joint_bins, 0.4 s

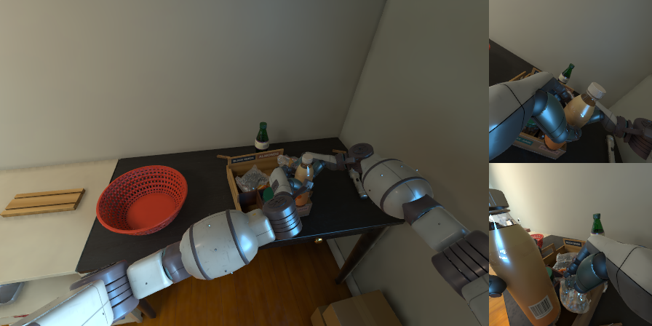R joints 63 28 -53 51 118 -66 -37, 783 -104 889, -40 59 -70, 71 68 17, 0, tips 19 46 154, 30 61 155, 6 70 154. L joints 43 20 -59 109 -21 -70 136, 701 -103 976, 62 -63 -46, -71 -70 1, 49, tips 22 -17 153, 29 -87 154, 6 -86 154. Torso joints 547. Base. Head 8 42. Camera 140 11 1533, 74 10 -67, 14 -99 0

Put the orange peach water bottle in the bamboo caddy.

128 128 128 128 128 128 128 0 128 128 128 128 128 128 128 128 128 136 147 124 126 163 172 112 73 128 128 128 128 128 128 128 128 128 128 128 128 128 128 128
